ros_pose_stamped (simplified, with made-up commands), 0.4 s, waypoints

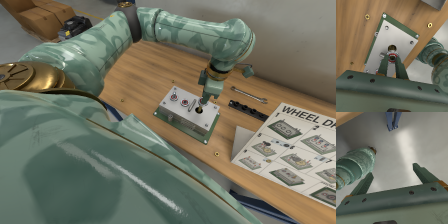R 120 -527 129, 0 -1 -100, 1 -100 1, 110. L 403 103 185, 1 1 -100, -92 -39 -1, 20. Base. Head 40 60. Camera 106 42 539, 38 32 -87, 64 -77 0
right_pose: {position: {x: 0.1201, y: -0.5267, z: 0.1294}, orientation: {x: 1.000, y: 0.003, z: -0.001, w: 0.004}}
right_gripper: {position: 0.1100}
left_pose: {position: {x: 0.4031, y: 0.1027, z: 0.1848}, orientation: {x: -0.834, y: 0.551, z: -0.001, w: 0.005}}
left_gripper: {position: 0.0198}
base: {forward: 0.0000, left: 0.0000, turn_left: 0.000}
head: {pan: 0.699, tilt: 1.050}

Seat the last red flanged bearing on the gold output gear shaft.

right_pose: {position: {x: 0.1199, y: -0.5267, z: 0.1294}, orientation: {x: 1.000, y: 0.003, z: -0.001, w: 0.004}}
left_pose: {position: {x: 0.4029, y: 0.1034, z: 0.1809}, orientation: {x: -0.834, y: 0.552, z: -0.002, w: 0.005}}
left_gripper: {position: 0.0200}
base: {forward: 0.0002, left: 0.0000, turn_left: 0.000}
